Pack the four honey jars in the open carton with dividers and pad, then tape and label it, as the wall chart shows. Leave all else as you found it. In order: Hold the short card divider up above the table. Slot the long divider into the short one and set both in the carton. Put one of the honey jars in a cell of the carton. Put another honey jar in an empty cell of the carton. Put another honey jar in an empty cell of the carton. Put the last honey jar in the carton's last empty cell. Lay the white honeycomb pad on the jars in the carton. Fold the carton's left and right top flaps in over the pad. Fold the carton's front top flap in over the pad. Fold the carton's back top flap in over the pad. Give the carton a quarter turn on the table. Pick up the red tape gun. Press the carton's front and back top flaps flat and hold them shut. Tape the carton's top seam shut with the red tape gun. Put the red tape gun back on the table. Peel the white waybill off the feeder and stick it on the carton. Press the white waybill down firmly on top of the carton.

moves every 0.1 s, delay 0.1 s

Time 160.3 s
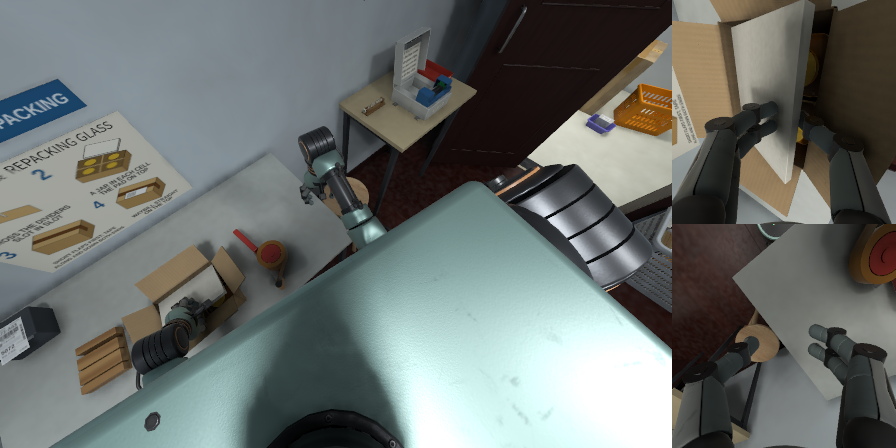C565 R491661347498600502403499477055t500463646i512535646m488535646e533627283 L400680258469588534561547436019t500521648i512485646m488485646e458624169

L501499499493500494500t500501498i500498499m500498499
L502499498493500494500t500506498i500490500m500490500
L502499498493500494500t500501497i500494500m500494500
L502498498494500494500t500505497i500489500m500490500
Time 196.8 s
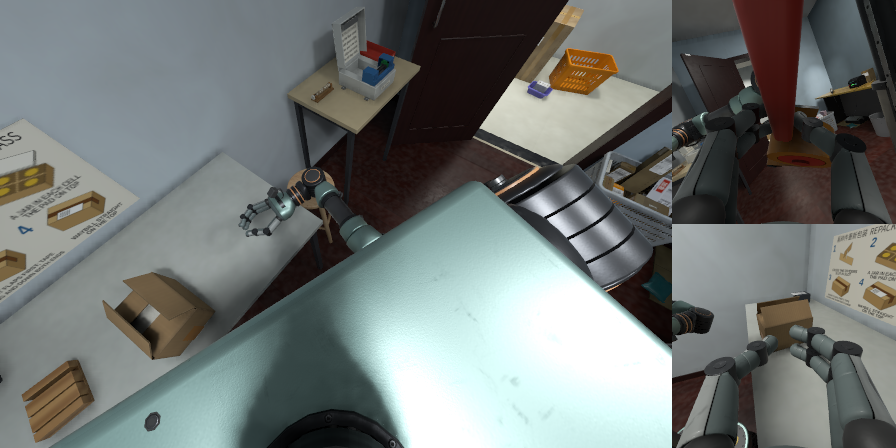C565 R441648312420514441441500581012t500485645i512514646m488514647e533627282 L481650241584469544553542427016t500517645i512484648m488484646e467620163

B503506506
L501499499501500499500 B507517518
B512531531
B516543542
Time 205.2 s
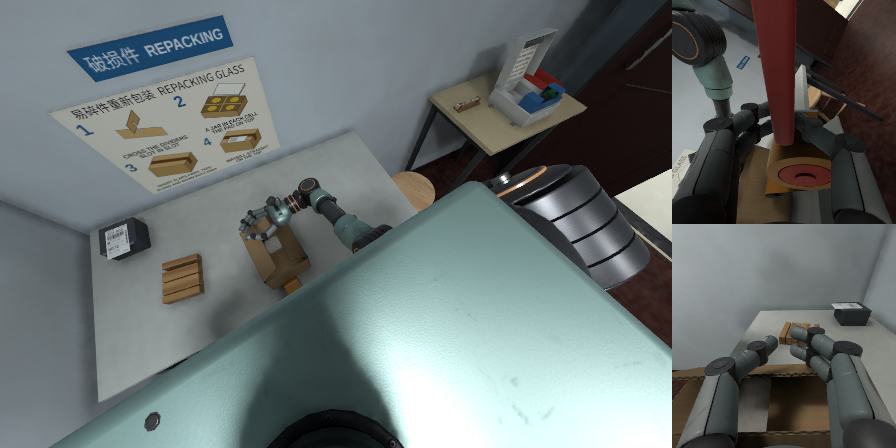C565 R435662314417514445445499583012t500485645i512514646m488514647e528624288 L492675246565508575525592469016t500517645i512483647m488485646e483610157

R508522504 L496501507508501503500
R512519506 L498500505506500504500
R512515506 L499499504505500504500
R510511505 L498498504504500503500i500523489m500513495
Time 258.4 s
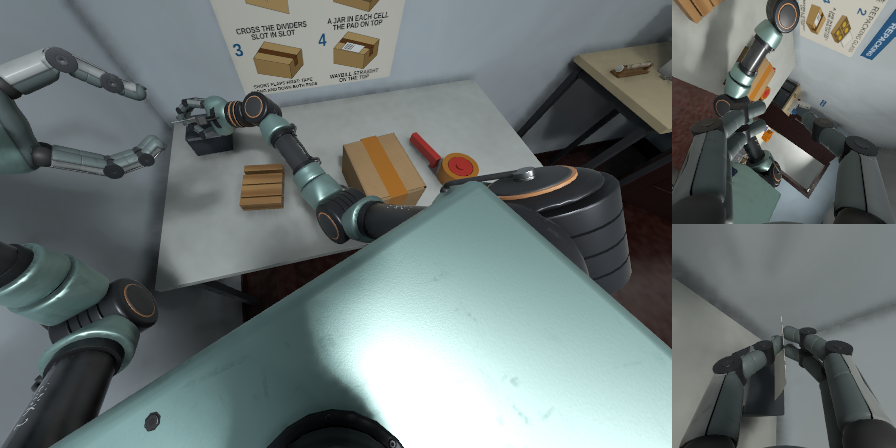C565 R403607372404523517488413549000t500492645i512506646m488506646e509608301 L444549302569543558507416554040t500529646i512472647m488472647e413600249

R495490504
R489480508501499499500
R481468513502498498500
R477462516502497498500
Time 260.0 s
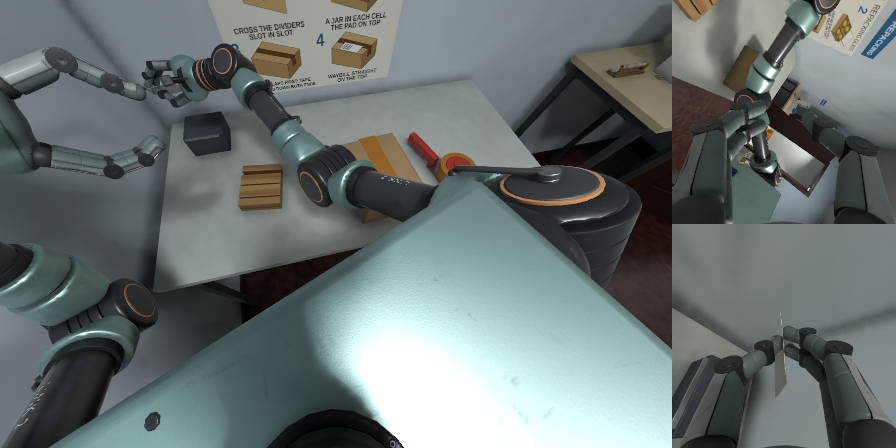C565 R393590380404526514483412545000t500492645i512506646m488506647e505590313 L445550302569543558506416554040t500529646i512472647m488472647e417600250

B468460458
B463454451
B460451447
B459449446
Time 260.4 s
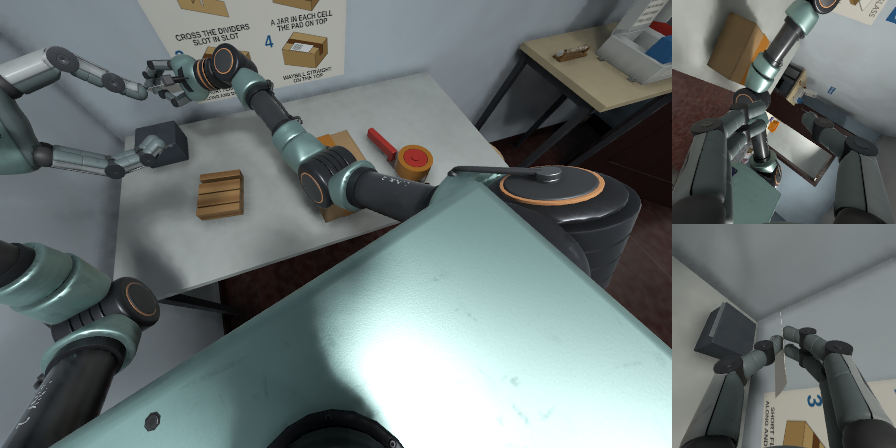C565 R393590380404525514483412545000t500492645i512506646m488506647e506591313 L445549302569543558507416554040t500529646i512472647m488472647e418600251

B461452448
B463455451
B468461457
B476470467
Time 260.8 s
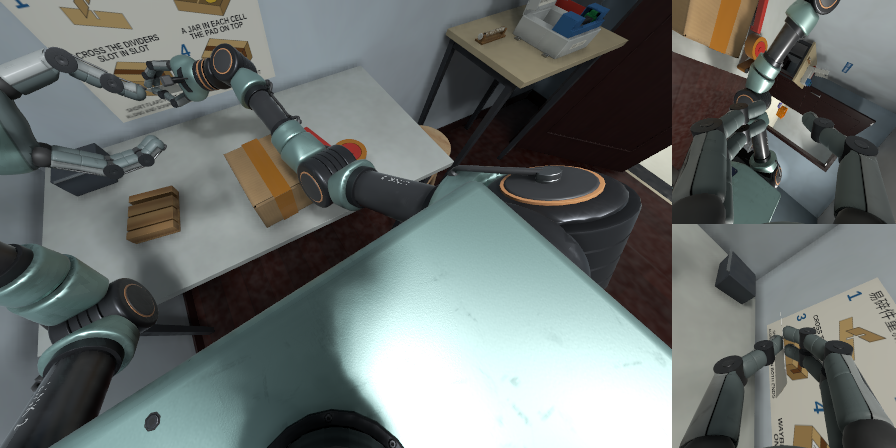C565 R392590380404525513483412545000t500492645i512506646m488506647e504590313 L444549302569544558507416554040t500529646i512472647m488472647e415600250

Ri500495497 L497500498 B484480478
B493491490
hold
hold
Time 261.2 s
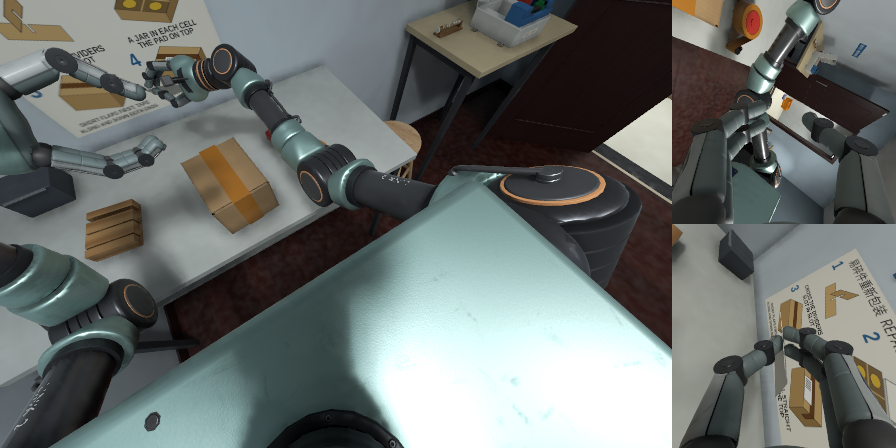C565 R392589380404525513484412545000t500492645i512506645m488507647e499590313 L444549302569544558507416554040t500529646i512472647m488472647e411600249

hold
hold
hold
hold
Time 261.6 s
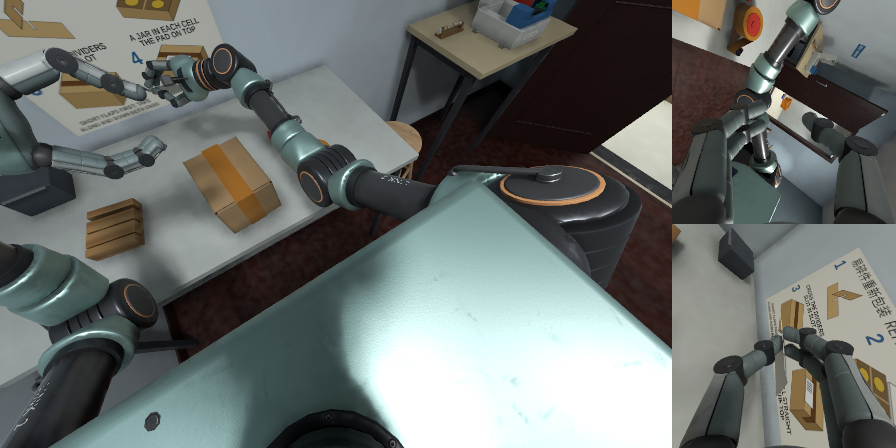C565 R392590380404525514483412545000t500492645i512506645m488507647e501590313 L444549302569543558507416554040t500529646i512472647m488472647e413600249

hold
hold
hold
hold
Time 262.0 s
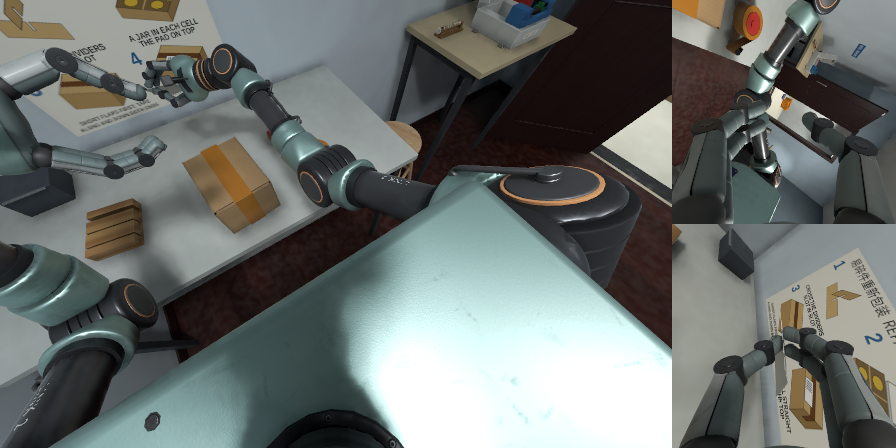C565 R392590380404525513483412545000t500492645i512505645m488507647e501590313 L444549302569543558507416554040t500529646i512472647m488472647e413600249

R508499494499499501500 L499503502496498496500
R516501487498498501500 L496508506490495491500t500496500i500505500m500505500
R529503478496496502500 L492514510484492486500t500495500i500506500
R540503470494493504500 L491516512481490483500t500495500i500506500m500506500
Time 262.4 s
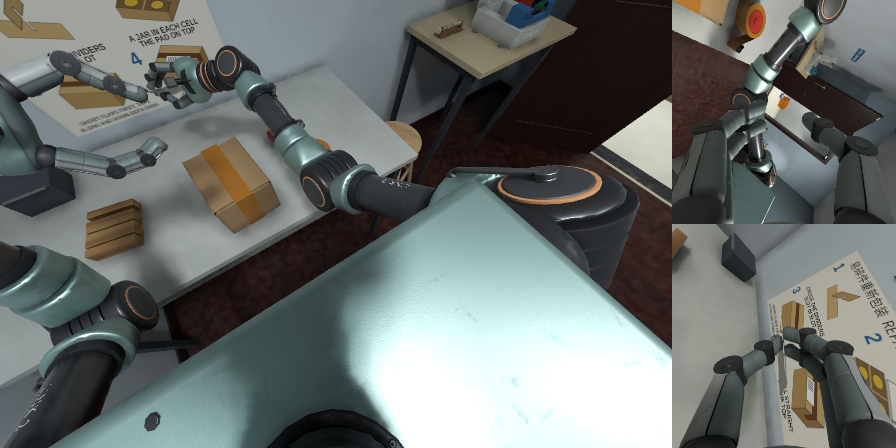C565 R395590377404525512483413546000t500492645i512506645m488507647e502594311 L443551303570543558500420560038t500528646i512473647m488473647e414601248

R547505465494490505500 L491517513479489481500t500495500i500506500m500506500
R548505463495488504500t500505498i500495498m500495498 L492515512478489481500t500495500i500506500m500506500
R549505463496485503500t500506497i500494497m500494497 L492515511477489481500t500495500i500506500m500506500
R548504463497484502500 L492514511478489481500t500495500i500507500m500506500
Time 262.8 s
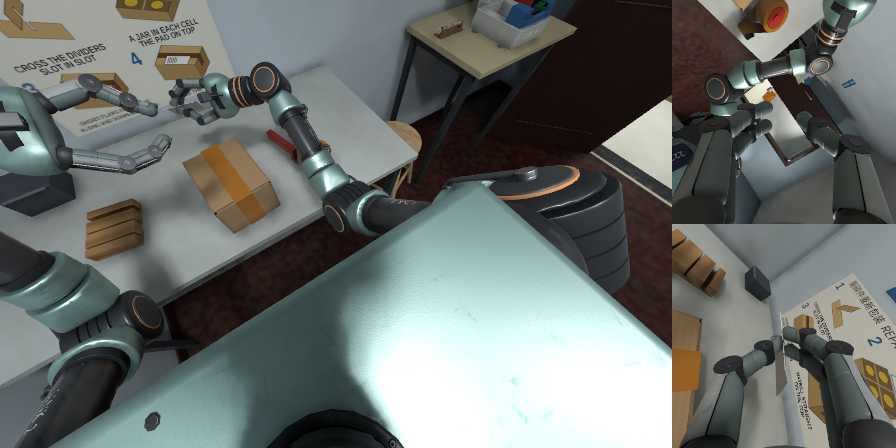C565 R416593362402520496481416551000t500492645i512506645m488507647e517612304 L439559309573540555467449580023t500521646i512481647m488481647e414606244

R545504466498485501500m500493497 L492513511478489482500t500495500i500506500m500506500
R540504469499486500500 L492513510478489482500t500495500i500507500m500506500
R531502476500489500500m500494498 L493513509477489481500t500495500i500507499m500506500
R519501485500493500500 L493512509477489481500t500495500i500507499m500506500
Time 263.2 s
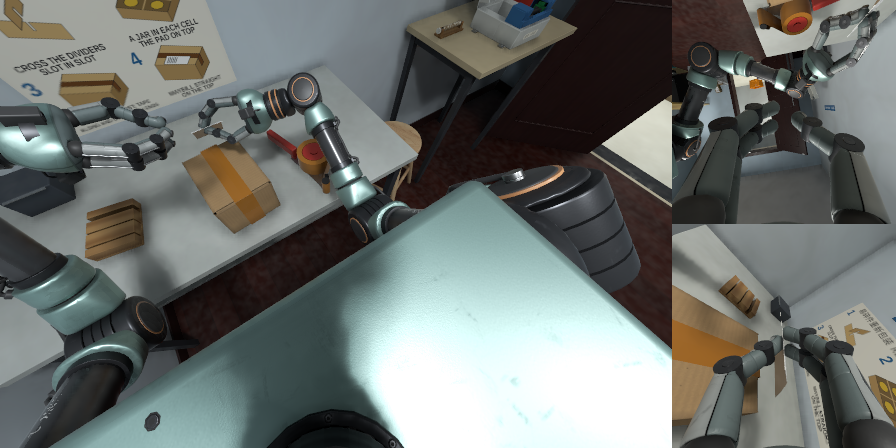C565 R433595349405519476472417548000t500492645i512505645m488506646e530618302 L435565314575538555446488583010t500515646i512489647m488488647e415608242

R510500492t500505498i500495498m500495498 L493512509476489481500t500495500i500506500m500506500
Rt500504499m500496499 L493512509477490482500t500495500i500504500m500506500
L493512508477490482500t500495500
Rm500496498 L493512508476489482500t500497500m500502500
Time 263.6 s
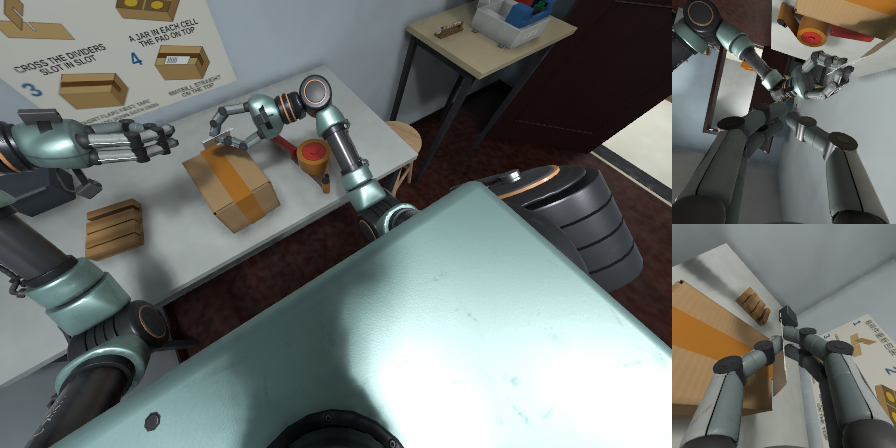C565 R437595346406519472470417547000t500492645i512505645m488506647e532619302 L432570318577535554437531571000t500509646i512495647m488494647e415609241

Ri500496498 L494511508476489482500t500494498i500505498m500506498
L494511509476490481500t500487494i500511495m500511495
L494511508477490482500t500483490i500514493m500514492
L493511508477490482500t500490495i500508496m500508496
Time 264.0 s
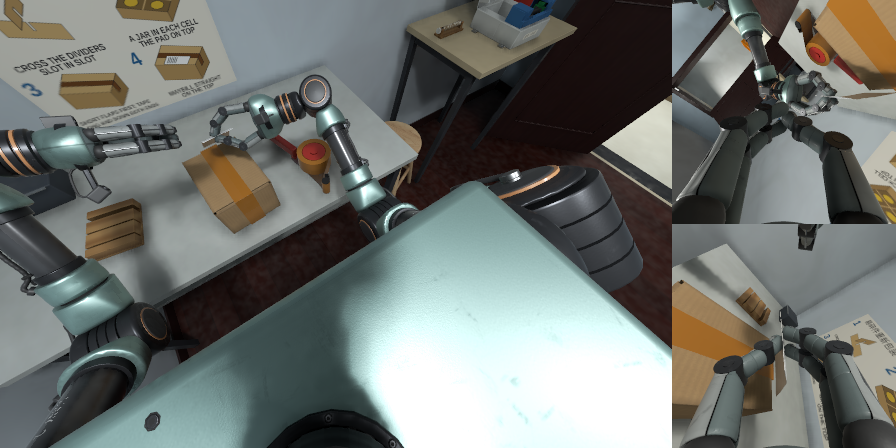C565 R437595346406519472470417547000t500492645i512506645m488506647e532619303 L429575322578532553442568544000t500505645i512498646m488498646e416609240

L493511508476490482500t500495498i500504498m500504498
L494511508476490482500t500501500i500500499m500499500
L494511508476490482500t500501500i500499500m500499500
L494511508476491482500
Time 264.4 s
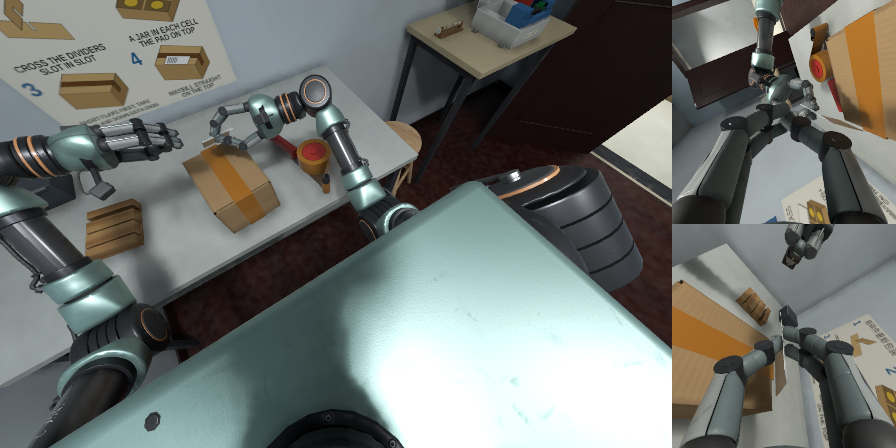C565 R437595346406519472470417547000t500492645i512506645m488506647e532619303 L426580326579530554459591509000t500505645i512497646m488497646e416609240

L493511508476491482500i500501500
L494511509476491482500
L494511509476491482500m500501500
L494511509476491483500t500498500
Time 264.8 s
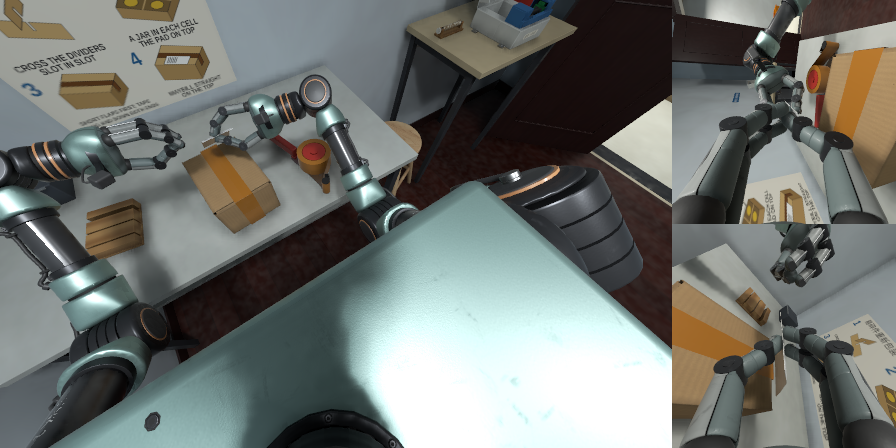C565 R437595346406519472470417547000t500492645i512506645m488506647e532619302 L423585329579528554482596477000t500506645i512497646m488497646e416609241

L493512509476490483500m500502499
L493512509475490482500
L493512509476491482500t500499499m500501499
L493513510476491482500
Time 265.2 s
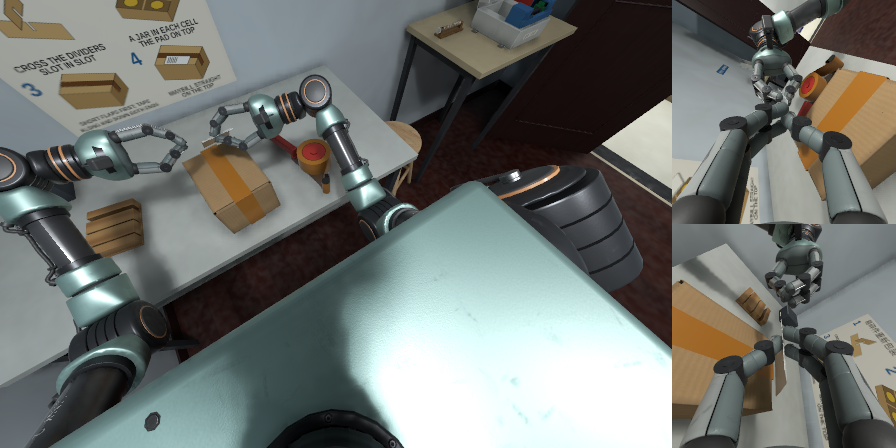C565 R437595346406519472470417547000t500492645i512506645m488506647e532619302 L420590333579526555511583445000t500505645i512497646m488497646e415608241

L492514510475491482500
L492514510475491482500
L492514511476491482500m500502500
L492514511476491483500
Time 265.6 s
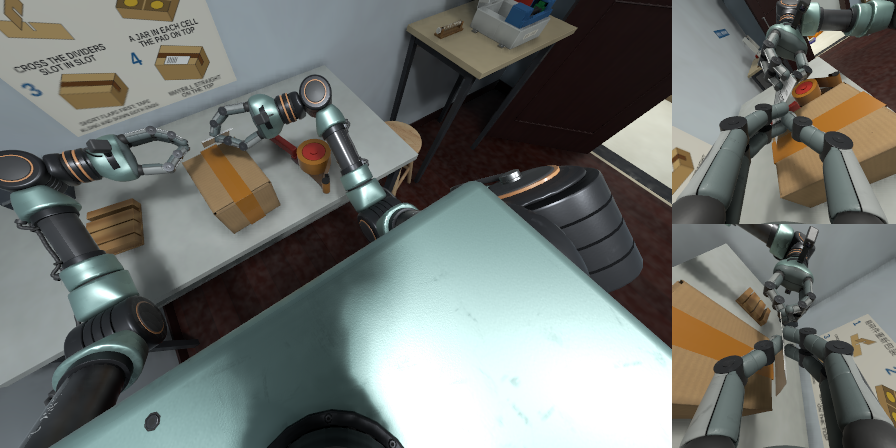C565 R437595346406519472470417547000t500492645i512506645m488506647e532619302 L417596338579525556538552423000t500506644i512497646m488497646e415607243

L491515511477492483500
L491515511479492484500
L493512509484494488500m500501499
L495508506488496492500
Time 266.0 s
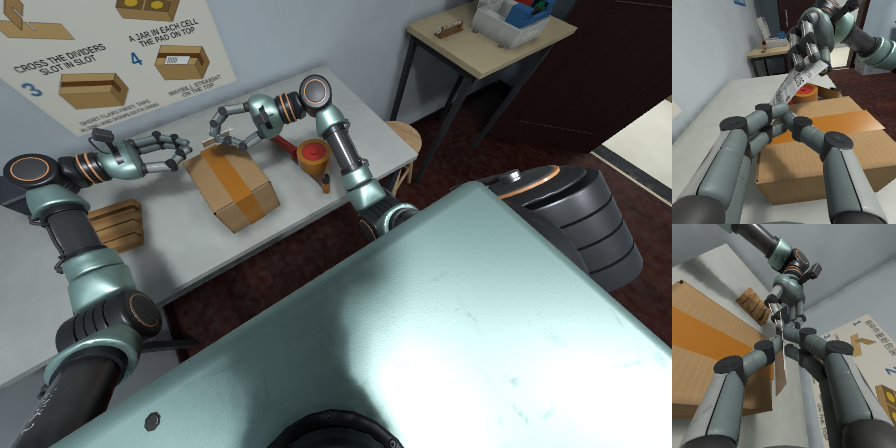C565 R437595346406519472470417547000t500492645i512506645m488506647e532619302 L412604343578524558557509419000t500506645i512497646m488497646e413603246

L498504503494498496500
L500501500498499499500
hold
hold
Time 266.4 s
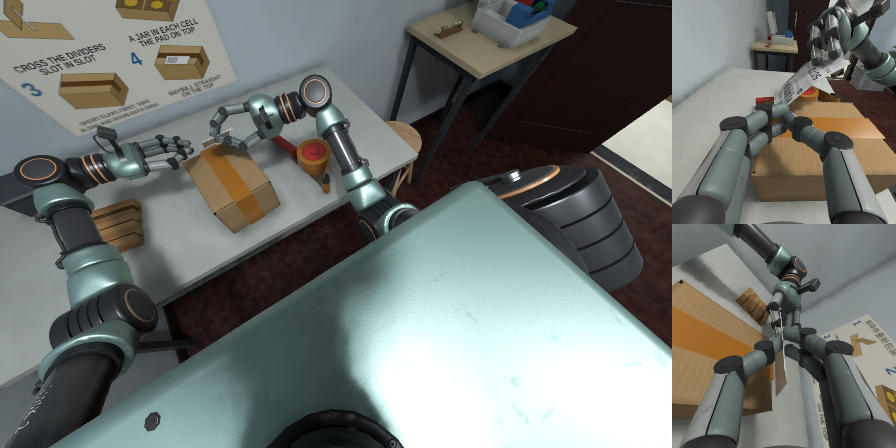C565 R437595346406519472470417547000t500492645i512506645m488506647e532619302 L411605345578524558560500420000t500506645i512497646m488497646e413602247

R502503498501500499500
R503508497501500498500
R503512497
R503514496 L501499499
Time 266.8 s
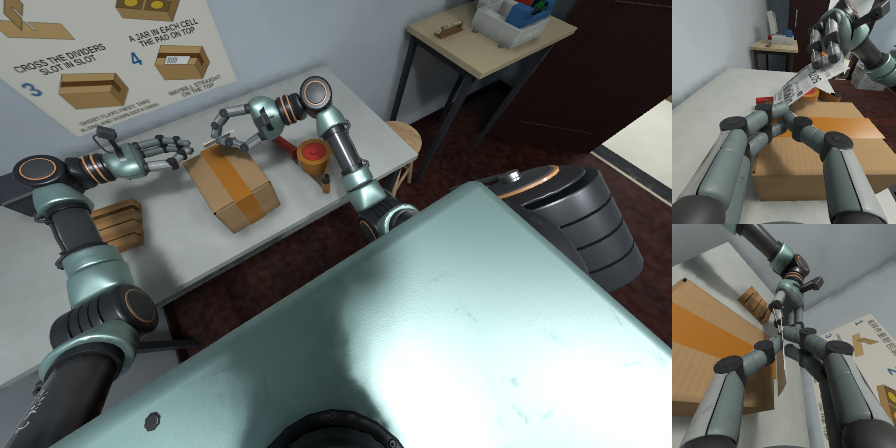C565 R438597345406521472468417546000t500492645i512506645m488506647e533620301 L411605345578524558560500420000t500506645i512497646m488497646e413602247

R505513494 L505500501
R507512491 L510501503500499500500
R508511490 L517502506
R508512490 L521504508500498500500
